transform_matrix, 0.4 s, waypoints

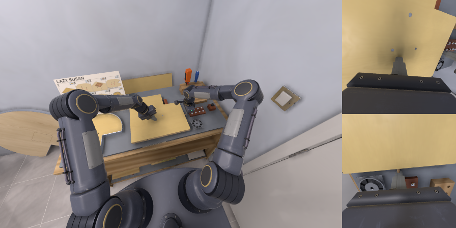R 536 -270 51, 0 -2 -100, 100 0 0, 0. L 533 -21 73, 1 -42 -91, 1 -91 42, 0. Base. Head -14 52. Camera 42 -20 740, 60 -15 -79, -24 -97 0
right matrix: -0.002 1.000 0.005 0.536 1.000 0.002 -0.023 -0.270 -0.023 0.005 -1.000 0.051; gripper: 0.000
left matrix: 1.000 0.015 0.007 0.533 0.016 -0.907 -0.421 -0.021 0.000 0.421 -0.907 0.073; gripper: 0.000
base: 0.000 0.000 0.000
head: -0.243 0.906

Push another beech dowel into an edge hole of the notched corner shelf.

right matrix: -0.012 1.000 0.005 0.537 1.000 0.012 0.003 -0.250 0.003 0.005 -1.000 0.050
left matrix: 1.000 0.012 0.010 0.533 0.015 -0.904 -0.427 -0.028 0.004 0.427 -0.904 0.056
base: 0.000 0.000 -0.001
